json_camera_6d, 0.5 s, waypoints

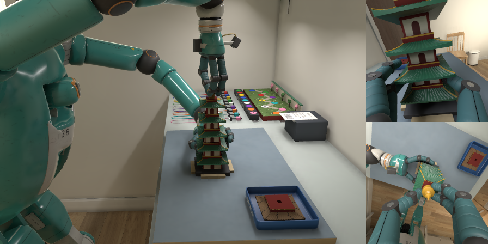R 74 -86 805, 4 93 36, 39 31 -86, 14, tips 0 -16 145, 12 17 147, -12 15 146. L 79 71 869, 2 39 -92, -97 23 8, 56, tips 0 29 146, 12 -58 147, -12 -29 148. Base. Camera 464, -3 -93 -36
{"right": {"position": [0.074, -0.086, 0.805], "rotation": [0.919, -0.174, 0.353, 0.392, 0.314, -0.865], "gripper": 0.014, "thumb": [0.000, -0.016, 0.145], "index": [0.012, 0.017, 0.147], "middle": [-0.012, 0.015, 0.146]}, "left": {"position": [0.079, 0.071, 0.869], "rotation": [-0.244, -0.890, -0.384, -0.970, 0.231, 0.081], "gripper": 0.056, "thumb": [0.000, 0.029, 0.146], "index": [0.012, -0.058, 0.147], "middle": [-0.012, -0.029, 0.148]}, "base": [0.000, 0.000, 0.000]}

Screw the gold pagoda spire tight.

{"right": {"position": [0.075, -0.086, 0.805], "rotation": [0.981, 0.028, -0.192, -0.189, 0.355, -0.916], "gripper": 0.000, "thumb": [0.000, 0.007, 0.134], "index": [0.012, -0.005, 0.138], "middle": [-0.012, -0.001, 0.138]}, "left": {"position": [0.079, 0.071, 0.869], "rotation": [-0.245, -0.890, -0.384, -0.969, 0.232, 0.082], "gripper": 0.040, "thumb": [0.000, 0.016, 0.142], "index": [0.012, -0.059, 0.147], "middle": [-0.012, -0.007, 0.142]}, "base": [0.000, 0.000, 0.000]}
